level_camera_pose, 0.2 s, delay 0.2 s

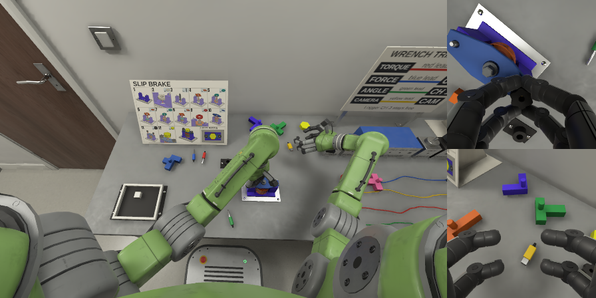R 332 640 473, -53 62 57, 74 0 68, 39, tips 19 -28 130, 18 27 130, -18 28 130, -18 -27 131. L 108 654 283, 1 100 0, -82 1 -58, 0, tips 19 5 146, 18 -6 146, -18 -5 146, -18 6 146. Base. Head 2 57. Camera 758, 0 84 55, 100 0 0
R583660368447562557574500568039t500500500i500500500m500500500r500500500 L527663321501600500418501442000t500500500i500500500m500500500r500500500 B500500500 E500500

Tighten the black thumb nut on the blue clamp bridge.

R583660368447562557574500568040 L527663321500600499403500526000t500490495i500516492m500515492r500484492
